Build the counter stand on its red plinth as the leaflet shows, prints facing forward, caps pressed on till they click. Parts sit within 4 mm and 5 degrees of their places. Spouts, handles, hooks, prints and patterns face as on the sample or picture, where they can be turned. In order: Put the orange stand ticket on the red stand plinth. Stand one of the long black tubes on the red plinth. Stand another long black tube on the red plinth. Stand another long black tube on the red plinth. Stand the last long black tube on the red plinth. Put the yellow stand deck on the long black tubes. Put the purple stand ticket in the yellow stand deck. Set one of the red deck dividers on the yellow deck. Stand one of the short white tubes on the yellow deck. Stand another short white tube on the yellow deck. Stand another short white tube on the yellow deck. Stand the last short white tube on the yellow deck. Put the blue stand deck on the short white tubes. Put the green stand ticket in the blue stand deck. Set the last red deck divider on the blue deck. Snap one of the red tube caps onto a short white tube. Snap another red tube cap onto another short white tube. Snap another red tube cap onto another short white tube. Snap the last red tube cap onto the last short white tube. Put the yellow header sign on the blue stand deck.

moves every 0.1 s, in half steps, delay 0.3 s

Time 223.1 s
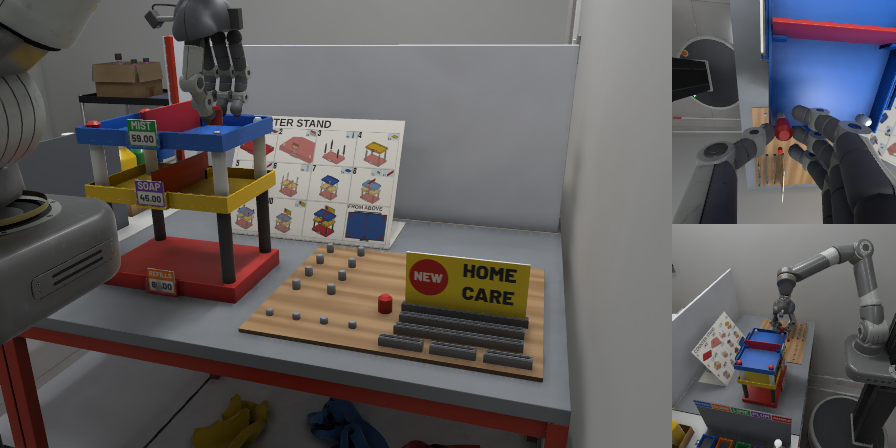C519 R446531502502600508533492594022t500476676i530519678m500521679r470518678e469444403

R503524499501498496500
R501528498
R500524500
R500514500
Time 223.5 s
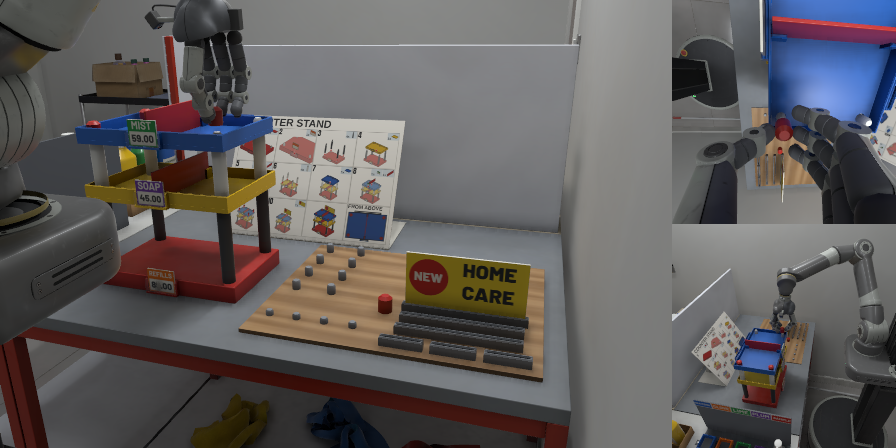C519 R446533502503600508533492594022t500476676i530519678m500522678r470518678e469444403

hold
Rm500497499
hold
hold
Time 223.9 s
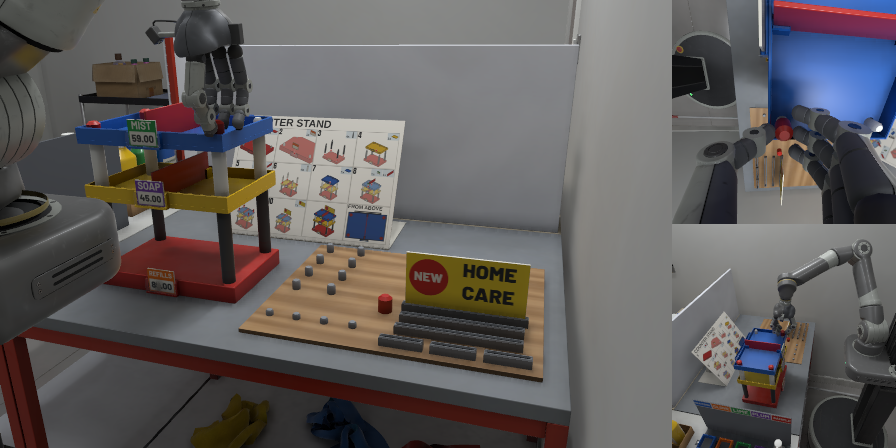C519 R446537502504600508532491594022t500476676i530519678m500522678r470518678e469445404

Rt500501500m500499500
Rt500499500i500501500m500501500r500501500
Rt500497500i500503500m500502500r500503500
Rt500496500i500504500m500503500r500504500
Rt500495500i500505500m500504500r500505500
